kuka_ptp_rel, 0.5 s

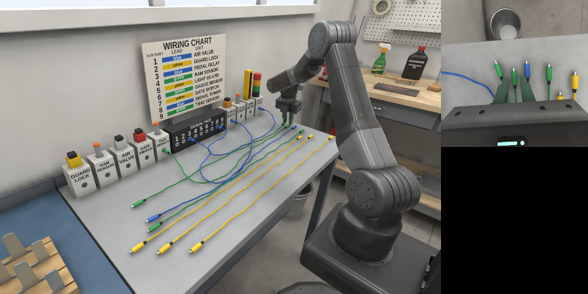R joints 31 52 67 -15 54 66, 555 -422 38, 1 -25 -97, -100 -2 0, 21. Torso joints 420. Base. Camera 16 627 556, 59 -63 -51, -72 -69 1

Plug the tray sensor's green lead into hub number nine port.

PTP_REL {A1 -0.09, A2 1.66, A3 0.66, A4 -0.78, A5 -2.15, A6 1.88}
